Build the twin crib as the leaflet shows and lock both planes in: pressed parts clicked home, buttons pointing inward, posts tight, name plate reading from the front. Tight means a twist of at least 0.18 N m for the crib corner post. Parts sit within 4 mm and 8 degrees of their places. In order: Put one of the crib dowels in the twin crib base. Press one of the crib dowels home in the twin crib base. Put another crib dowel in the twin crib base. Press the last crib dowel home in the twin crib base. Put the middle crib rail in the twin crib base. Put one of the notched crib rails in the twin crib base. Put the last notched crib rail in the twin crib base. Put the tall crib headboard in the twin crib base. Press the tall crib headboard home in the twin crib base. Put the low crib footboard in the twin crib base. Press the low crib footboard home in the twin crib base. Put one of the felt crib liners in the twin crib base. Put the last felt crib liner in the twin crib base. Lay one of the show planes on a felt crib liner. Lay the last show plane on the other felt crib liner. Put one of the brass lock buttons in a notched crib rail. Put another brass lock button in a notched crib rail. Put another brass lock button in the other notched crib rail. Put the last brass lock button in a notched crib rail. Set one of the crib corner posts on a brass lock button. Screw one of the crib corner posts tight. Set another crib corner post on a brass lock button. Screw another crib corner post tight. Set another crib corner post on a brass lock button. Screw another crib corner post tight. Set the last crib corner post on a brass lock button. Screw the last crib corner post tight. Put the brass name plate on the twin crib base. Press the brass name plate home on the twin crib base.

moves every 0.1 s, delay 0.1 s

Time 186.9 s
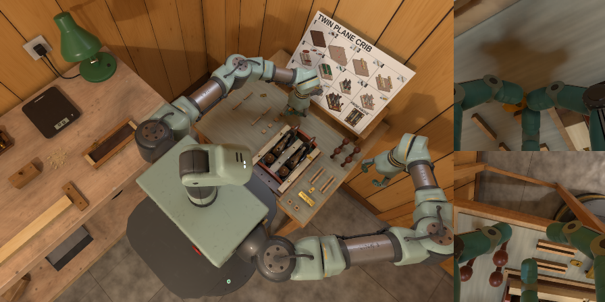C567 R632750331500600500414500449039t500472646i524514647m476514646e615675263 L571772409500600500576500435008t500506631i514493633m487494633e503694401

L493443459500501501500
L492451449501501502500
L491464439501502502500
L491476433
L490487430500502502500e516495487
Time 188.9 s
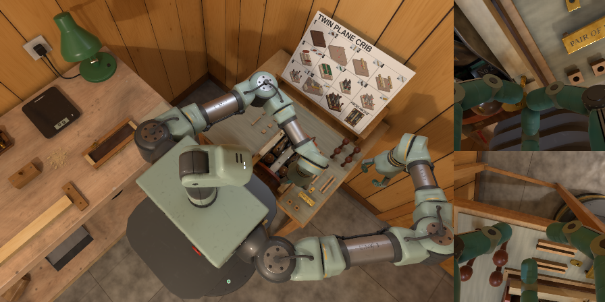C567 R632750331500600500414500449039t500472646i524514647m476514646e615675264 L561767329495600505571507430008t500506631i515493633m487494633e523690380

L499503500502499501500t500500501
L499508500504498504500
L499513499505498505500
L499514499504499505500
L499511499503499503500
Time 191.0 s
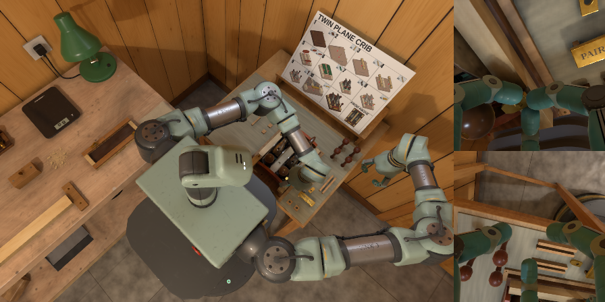C567 R632750331500600500414500449039t500472646i524514647m476514646e615675264 L561775329488599511572516433008t500506632i514492633m487494633e526694374

hold
L498501499
Lm506501497
hold
hold
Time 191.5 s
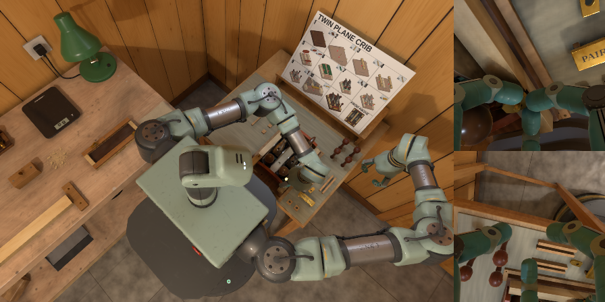C567 R632750331500600500414500449039t500472646i524514647m476514646e615675264 L561776329488599511572516433008t500505631i514493633m487494633e526695374

L498499500500503500500
L498499500500505500500
L498499500500505500500
hold
Li494501497
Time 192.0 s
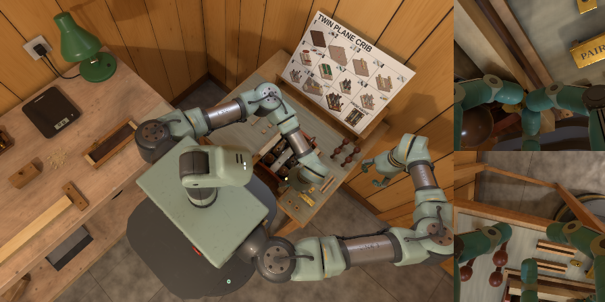C567 R632750331500600500414500449039t500472646i524514647m476514646e615675264 L561777329488599511569516429008t500505631i514493633m487494633e526694374

hold
hold
Li497501498m503500498
Li500501500m501500500
Lt500502500i501499500m499499500
Lt500503500i503498500m497498500
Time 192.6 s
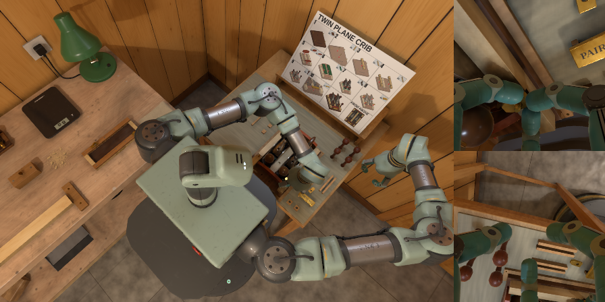C567 R632750331500600500414500449039t500472646i524514647m476514646e615675264 L561777329488599511569516429008t500505631i514493633m487494633e526694374

Lt500505500i504497500m496498500
Lt500511501i506496500m494496500
Lt500511501i502498500m498498500
Lt500508502i499499500m499498500
Lt500504501
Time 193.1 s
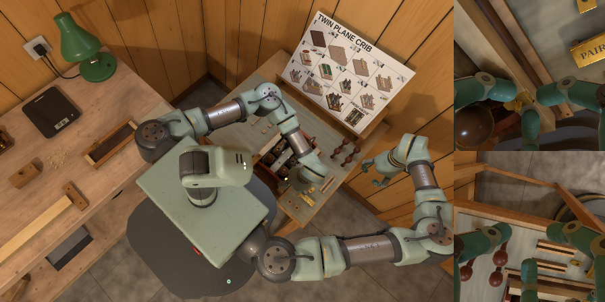C567 R632750331500600500414500449039t500472646i524514647m476514646e615675264 L561777329488599511569516429022t500516631i519490633m482491633e526694374

hold
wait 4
L499490499
L499476499e500488503
L503468499499493499500e500486504
L509473499499481498500e499493503
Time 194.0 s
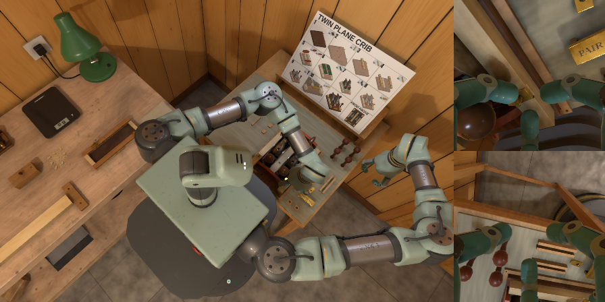C567 R632750331500600500414500449039t500472646i524514647m476514646e615675264 L561773329489599511569516429024t500520632i517490632m482490633e526692374

L516483499498468497500
L522490498498459496500
L525495497498455496500
L526497496499453495500
L526500496499453494500
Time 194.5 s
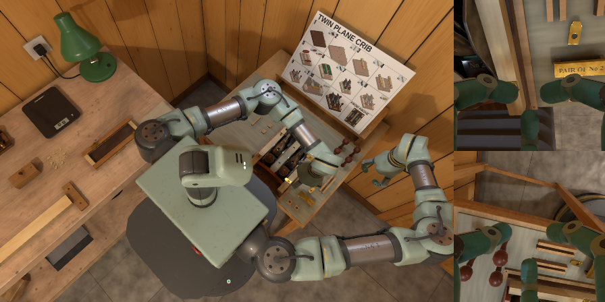C567 R632750331500600500414500449039t500472646i524514647m476514646e615674264 L569766328490599503595511469024t500520632i517490632m482490633e526692374

L525503496500453494500
L525510497501454494500
L524518496502455495500
L519525497502464496500e503527478
L512527497502477497500e501525481
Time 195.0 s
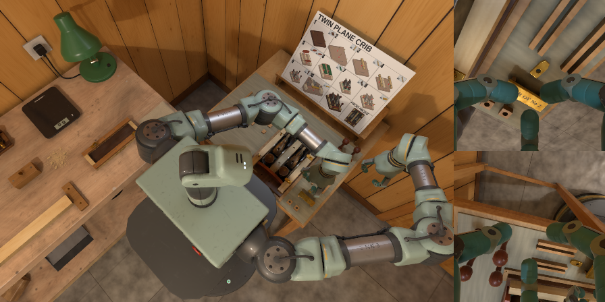C567 R632750331500600500414500449039t500472646i524514647m476514646e615674264 L582769327497600499591503542024t500520632i517490632m482490633e527700369

L504522499501489498500e499520488
L500512500
hold
hold
hold
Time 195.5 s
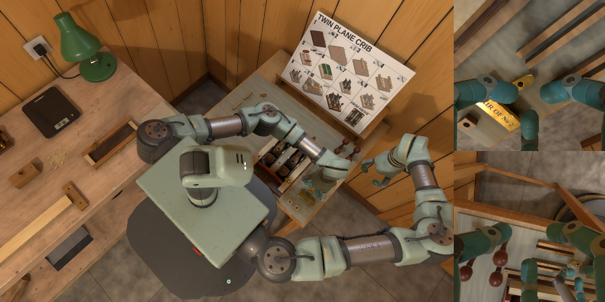C567 R632750331500600500414500449039t500472646i524514647m476514646e615674264 L586778326500600500580500560024t500520632i517490632m482490633e527708364

hold
L498508500500498500500
L498517500500497500500
L497523500
L498520500
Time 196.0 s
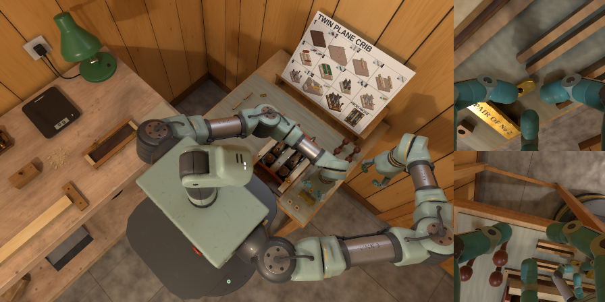C567 R632750331500600500414500449039t500472646i524514647m476514646e615674264 L586781326500600500579500562024t500520632i517490632m482490633e527710363

L498513500
hold
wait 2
Lt500496500i497502500m504502500
Lt500495500i496503500m505502500
Lm505502500
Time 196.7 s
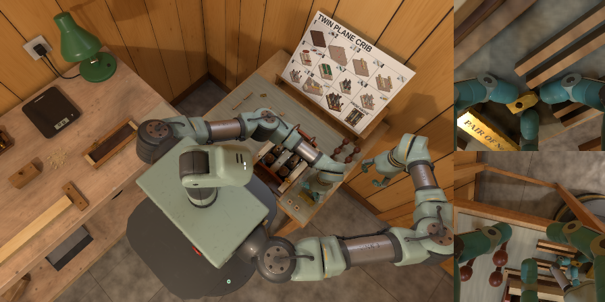C567 R632750331500600500414500449039t500472646i524514647m476514646e615674264 L585787326500600500578500562023t500519632i517490633m483491633e526713362

Lt500496500i496503500m505503500
Lt500496500i498501500m502501500
Lt500499500i500500499m500500499
Lt500500499i496501497m504502497
Lt500499498i494503496m506503496
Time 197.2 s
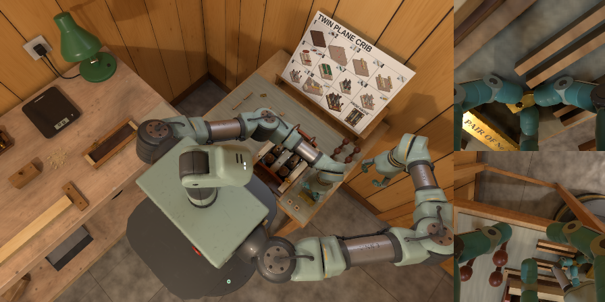C567 R632750331500600500414500449039t500472646i524514647m476514646e615674264 L586787326500600500578500562014t500513633i514493633m487492634e526713362

L498495500
L498477500i494502497
L498455500
L498437501
L493433503500503500500
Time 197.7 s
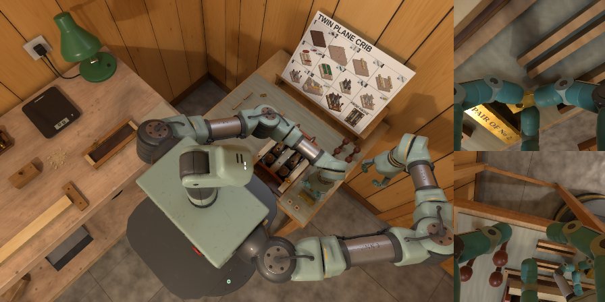C567 R632750331500600500414500449039t500472646i524514647m476514646e615674264 L586780326500600500578500562013t500514631i514493633m487493633e527709364

L477445514500513500500i494501497
L458462526500525501500
L443481538500533501500m506501497e467485558
L437491542500537501500e460490558
L435498543500539501500e454493556
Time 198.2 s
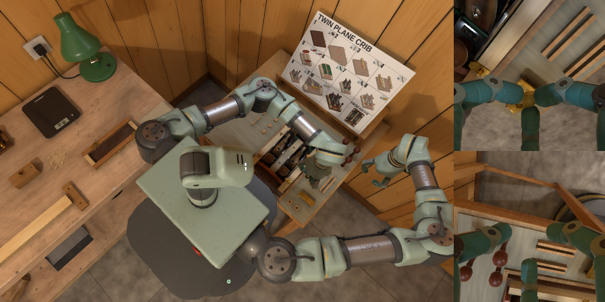C567 R632750330500600500414500449039t500472646i524514647m476514646e615674264 L576759332501600500589499546013t500513631i514493633m487493633e521694382

L435500543500540501500m507501496
L436500542500540501500
L436500542500539501500
L436499542500539501500
L436501542500538500500
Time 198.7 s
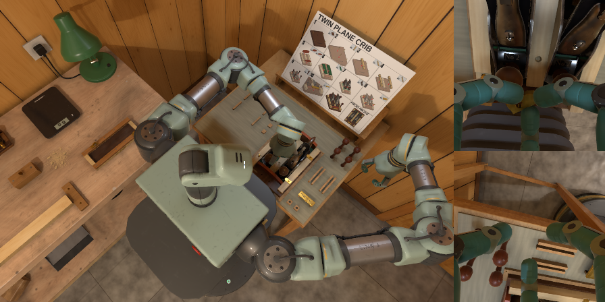C567 R632750331500600500414500449039t500472646i524514647m476514646e615674263 L547758352501600500599499486013t500513631i514493633m487493633e498688406

L439508540500537500500
L445520536500533501500i493501496
L463539524500522501500t500500501
L481555512500511501500
L494555503
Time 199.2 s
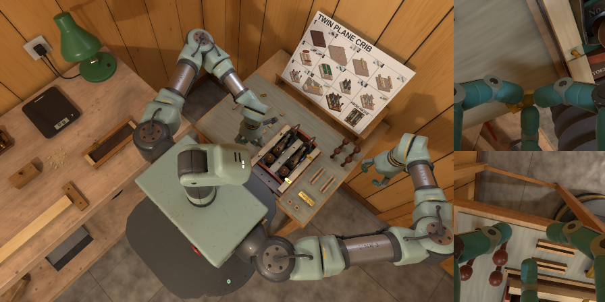C567 R632750331500600500414500449039t500472646i524514647m476514646e615674263 L519765371501600500574500432013t500513631i514493633m487493633e472685418

L499543500t500499499i495502497m506503497
L500523499
L499509499
Lm505502497
hold
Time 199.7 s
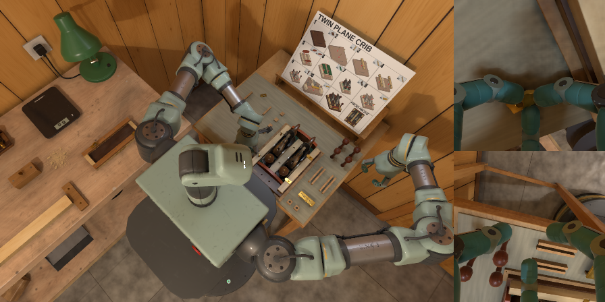C567 R632750331500600500414500449039t500472646i524514647m476514646e615674263 L518782372500600500571500430012t500513632i514494632m487494633e471697417

Lm505501496
hold
hold
hold
L499499500m506500497
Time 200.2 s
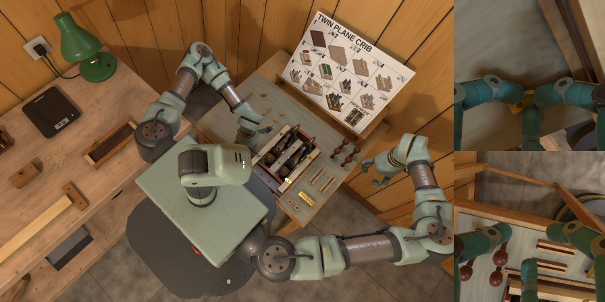C567 R632750331500600500414500449039t500472646i524514647m476514646e615674263 L518782372500600500572500430013t500513632i514494632m487494632e471697417

hold
hold
L499504499
L499507499
L499509499
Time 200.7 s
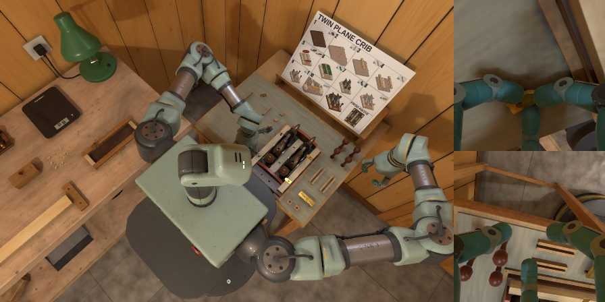C567 R632750331500600500414500449039t500472646i524514647m476514646e615674263 L518783372500600500572500430013t500513631i514494633m487494632e471697417

L500507500
L499506500i494502496
hold
hold
L499500499
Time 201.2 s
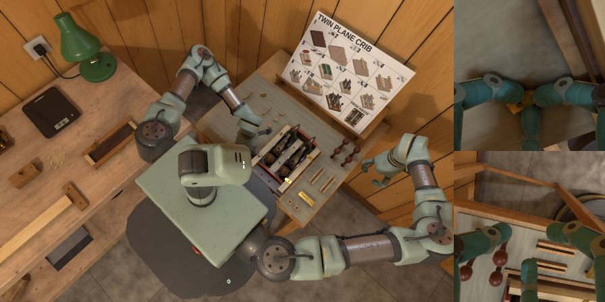C567 R632750331500600500414500449039t500472646i524514647m476514646e615674263 L518786372500600500572500430013t500513631i514494633m487494632e471700416

hold
hold
Li497501499m503500499
Lt500501500i500499500m500501500
Lt500502500i501499500m499500500
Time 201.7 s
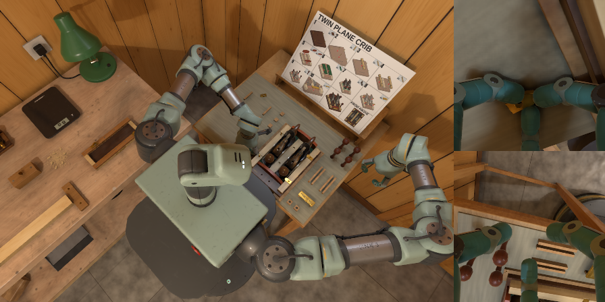C567 R632750331500600500414500449039t500472646i524514647m476514646e615674263 L518787372500600500572500430012t500513631i514494632m487494633e471700416

Lt500504500i503498500m497499500
Lt500505500i504497500m496497500
Lt500505500m496497500
L500499499t500505501i502499500m497498500
Lt500504501
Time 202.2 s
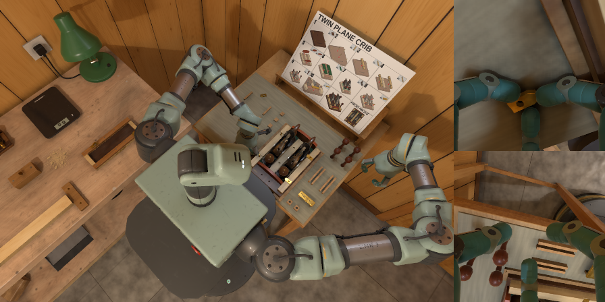C567 R632750331500600500414500449039t500472646i524514647m476514646e615674263 L518787372500600500572499430020t500516631i518491632m484492633e471700416

Lt500504501
hold
Lt500503501
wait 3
L501493498
L501483498
L500478499501494500500
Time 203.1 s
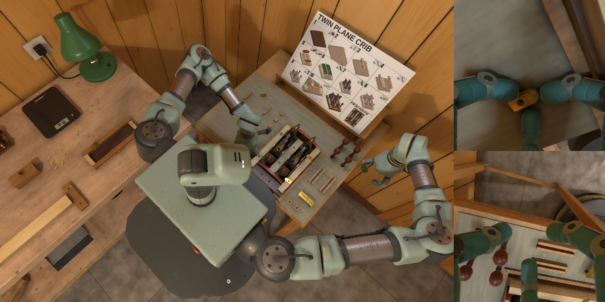C567 R632750331500600500414500449039t500472646i524514647m476514646e615674263 L518786372500600499572499430024t500520632i518491632m482491633e471700417

L499481500501482500500t500499500i500499500
L497488501500468500500t500499500m500499500
L497493501500457500500
L496495502500451500500
L496496502500448500500
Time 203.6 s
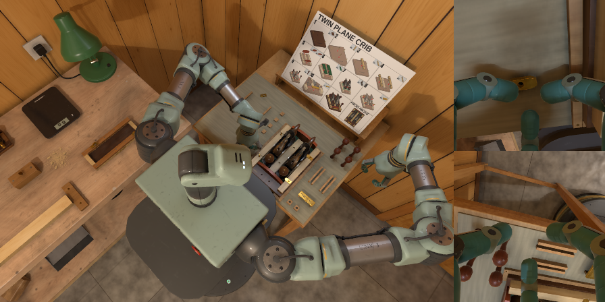C567 R632750331500600500414500449039t500472646i524514647m476514646e615674263 L518779372500600500594500465025t500520632i518491633m482490633e469699417

L497497502500447500500i499499500
L497497502500446500500
L497498502500446500500
L497498502500447500500
L496499501500447500500
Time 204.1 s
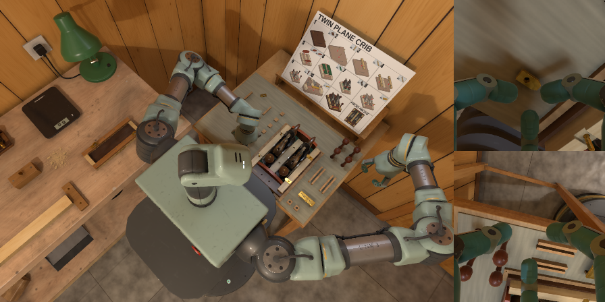C567 R632750331500600500414500449039t500472646i524514647m476514646e615674263 L517778373500600500588500548025t500520632i518490633m482490633e463707416

L497498501500447500500
L497498501500447499500
L497498502500447499500
L496499502500447500500
L497499502500446500500e496509497
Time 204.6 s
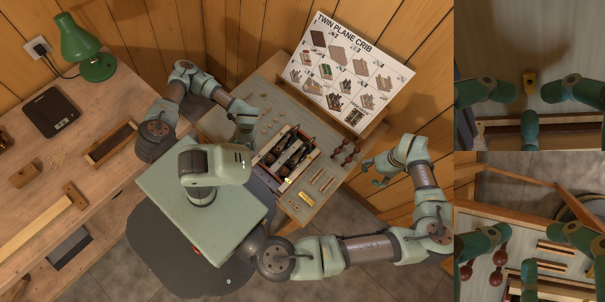C567 R632750331500600500414500449039t500472646i524514647m476514646e615674263 L516778374501600500522500597024t500520632i517490633m482490633e458716414

L497499502500447500500e499501500
L497498502500448500500e499498501
L497498501500452500500e498500500
L497499501500457500500
L498499501500468500500
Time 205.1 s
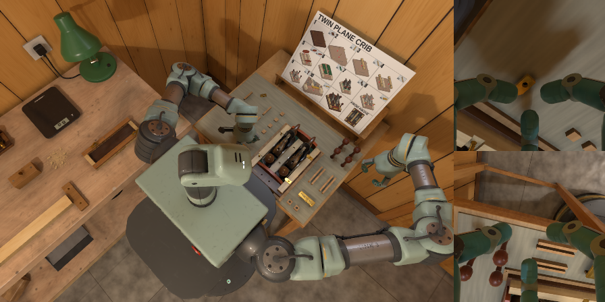C567 R632750331500600500414500449039t500472646i524514647m476514646e615675263 L515778375500600500444500583024t500520632i517490633m482490633e456718413

L498499501500482500500
L499499500
hold
hold
L499509499500501500500
L499518499500502500500
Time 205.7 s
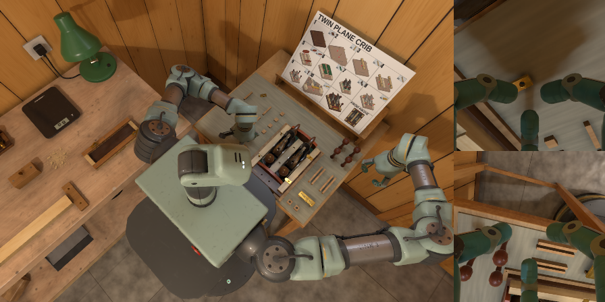C567 R632750331500600500414500449039t500472646i524514647m476514646e615675263 L515778376500600500427500569024t500520632i517490633m482490633e455720412

L499524499e498510495
L499521500
L499513500
hold
hold
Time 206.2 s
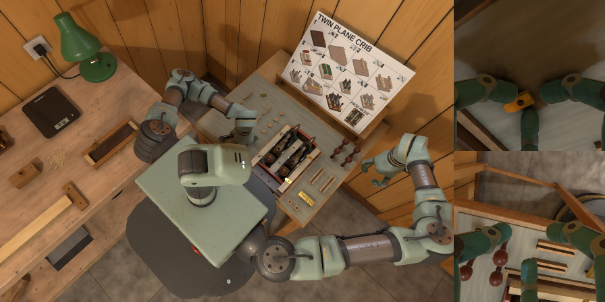C567 R632750331500600500414500449039t500472646i524514647m476514646e615674263 L515787376500600500429500570024t500520632i517490633m482490633e454724410

hold
Lt500496501i497502500m504502500
Li496503500m505502500
Lt500496500i496503500m505502500
Lt500496500i496503500m505503500
Lt500496500i496502500m505503500
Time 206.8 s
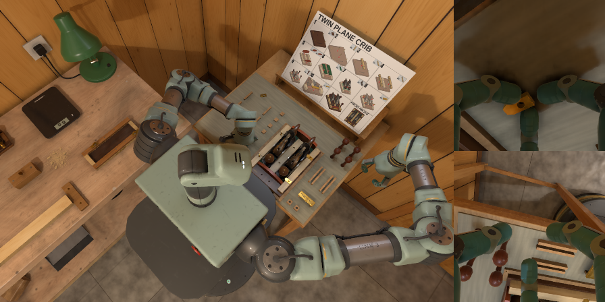C567 R632750331500600500414500449039t500472646i524514647m476514646e615674263 L515787375500600500429500570017t500516633i514492633m486492633e454724410

Lt500496500i499500500m500500499
Lt500496500i500499499m500499499
Lt500495500
Lt500495500
Lt500495500
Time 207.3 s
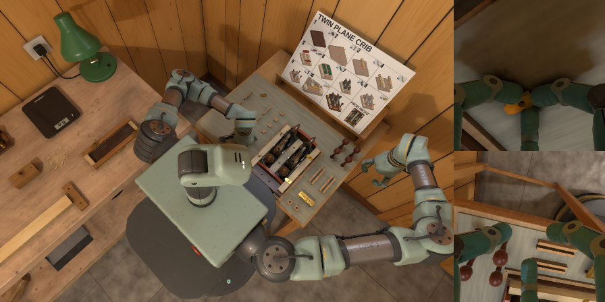C567 R632750331500600500414500449039t500472646i524514647m476514646e615674264 L515787376500600500429500570012t500511633i514493633m486493633e454724410

Lt500500499i498501499m502501499
Lt500499498i495503497m505503497
L499497499i494503497
L499486499t500498498i495502497
L500472499
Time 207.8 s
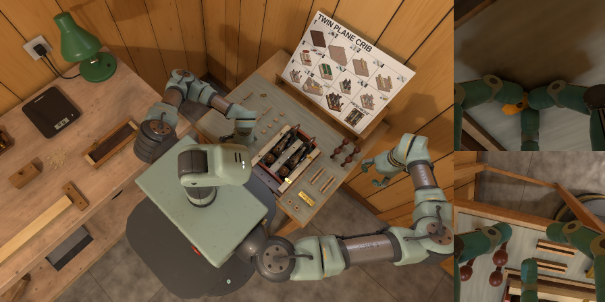C567 R632750331500600500414500449039t500472646i524514647m476514646e615674264 L515787376500600500429500570009t500507632i514493632m487493633e454724410

L505454495499500499500
L511445488t500499500
L524452474497501498500m506501497
L534469464497501497500
L534489464497500497500i495501497
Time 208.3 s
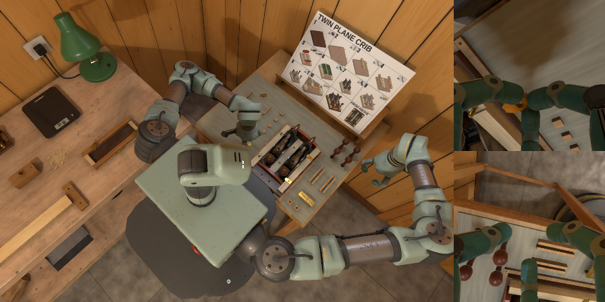C567 R632750331500600500414500449039t500472646i524514647m476514646e615674263 L519768372502600499429502570009t500507631i514493632m487494633e461715413

L525500473498500497500
L513504486
L504502495499500499500
hold
hold
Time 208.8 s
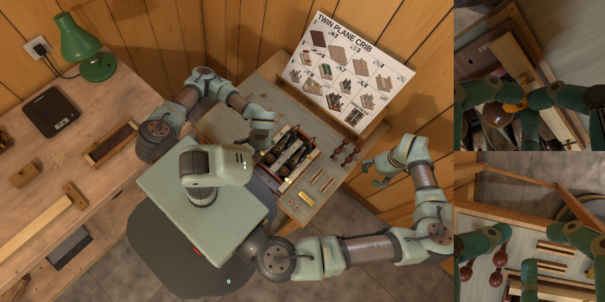C567 R632750331500600500414500449039t500472646i524514647m476514646e615674263 L530767361505600496429506570008t500506631i514493632m487493633e474718409

Li494501497
L499500499
L498505499498500497500
L497511500497499495500
L497515500497499494500m506501496
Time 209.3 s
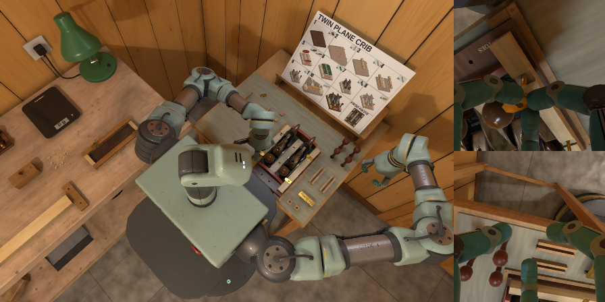C567 R632750331500600500414500449039t500472646i524514647m476514646e615674263 L530767361505600495429507570008t500506631i514493632m487493633e474719409

L498514500498499496500
L499510500
L499505500499500499500
L499502500
Lt500501500
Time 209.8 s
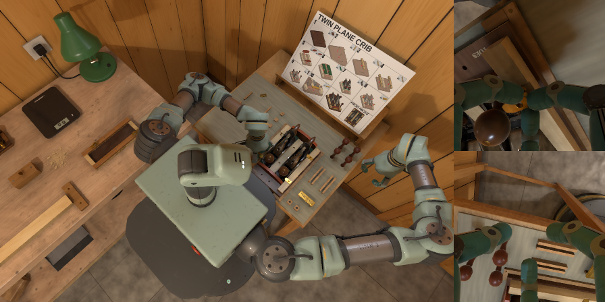C567 R632750331500600500414500449039t500472646i524514647m476514646e615674263 L529773361511599491429514569008t500506631i514493632m487493633e467724408

L499500500
hold
hold
Lt500498499i495501497m505502497
hold
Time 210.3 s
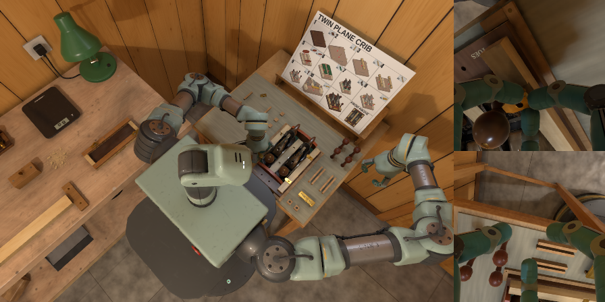C567 R632750331500600500414500449039t500472646i524514647m476514646e615674263 L529774361511599491429514569009t500507631i514493632m487493632e467725407

hold
hold
hold
L498500499
L498502499
L498504500
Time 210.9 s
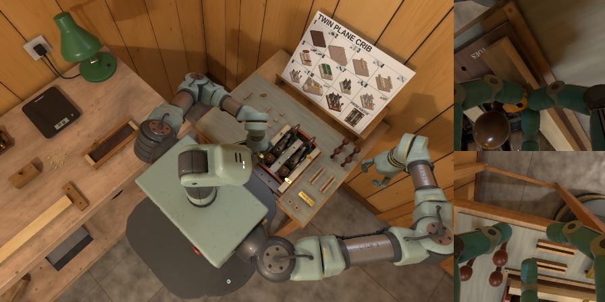C567 R632750331500600500414500449039t500472646i524514647m476514646e615674263 L529774361511599491429514569009t500507631i514493632m487494632e467725407

L499505500
L499505500m506501497
L499504499
hold
L499500500
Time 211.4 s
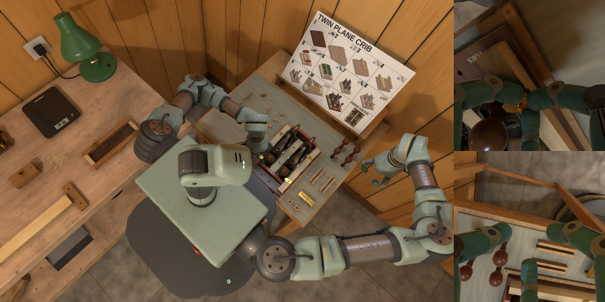C567 R632750331500600500414500449039t500472646i524514647m476514646e615674263 L529776361511599491429514569009t500506631i514493632m486494632e466726407

hold
hold
Lt500499500i497501499m503501499
Lt500501500i499500500m500501500
Lt500502500i501499500m499499500
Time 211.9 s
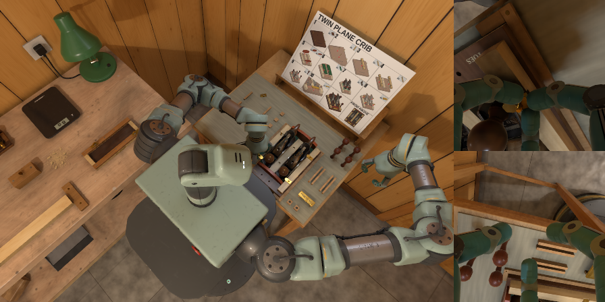C567 R632750331500600500414500449039t500472646i524514647m476514646e615674263 L529777361511599491429514569008t500506631i514493632m487494633e466726407

Lt500503500i503498500m497498500
Lt500504500i504498500m496497500
Lt500510501i505497500m496497500
Lt500510501i501499500m499498500
hold
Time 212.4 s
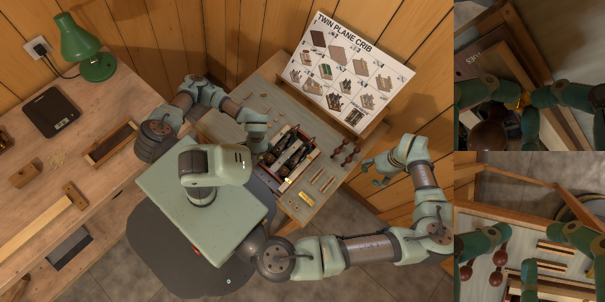C567 R632750331500600500414500449039t500472646i524514647m476514646e615674263 L529777361511599491429514569017t500512631i517491632m483491633e466726407

Li499500500
hold
hold
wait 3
L499490500
L499476500
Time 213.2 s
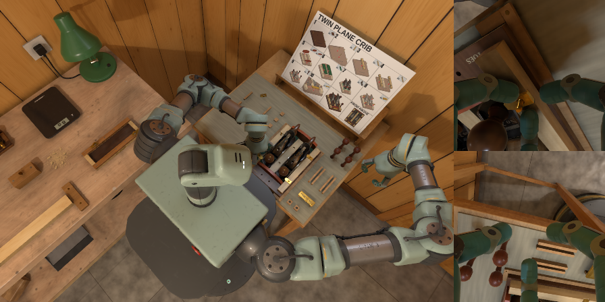C567 R632750331500600500414500449039t500472646i524514647m476514646e615674263 L529777361511599491429514569023t500519632i517491632m483490633e466726407

L501468509501507500500
L503473524501520501500
L507484543502534502500
L509491555502544502500
L510495561503549501500
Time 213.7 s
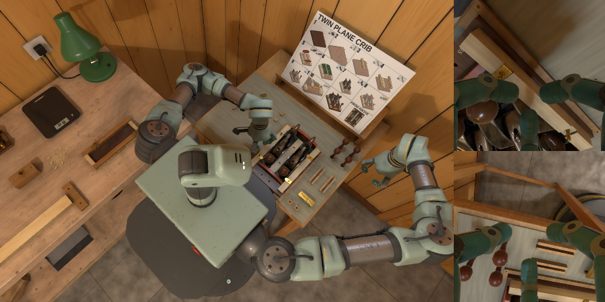C567 R632750331500600500414500449039t500472646i524514647m476514646e615674263 L531767371507599490451512586023t500519632i517491632m483490633e467716412

L511496562503551500500
L511497562503551500500
L511497562504551500500
L511498562504551499500
L511500561504551499500
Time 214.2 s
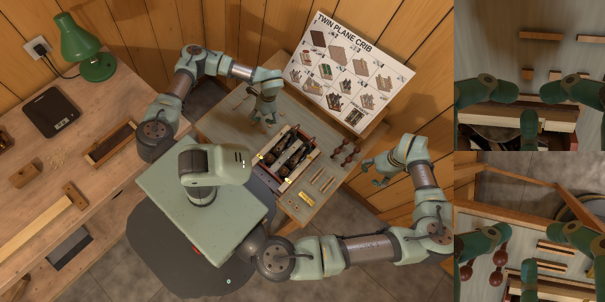C567 R632750331500600500414500449039t500472646i524514647m476514646e615674263 L537766400499600492528508596023t500519632i517491632m483490633e468700417

L510502561503551498500
L510504562503552497500
L509509561503551497500
L510516558503549497500
L507523548503540497500
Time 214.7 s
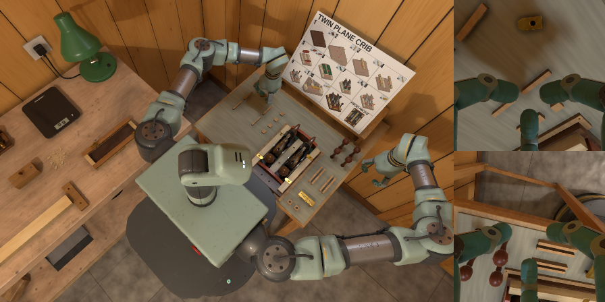C567 R632750331500600500414500449039t500472646i524514647m476514646e615674263 L542768428498600498589503546023t500519632i517491632m483490633e474692417

L505527532502528498500
L501523515501515498500
L500513504501506499500
hold
hold
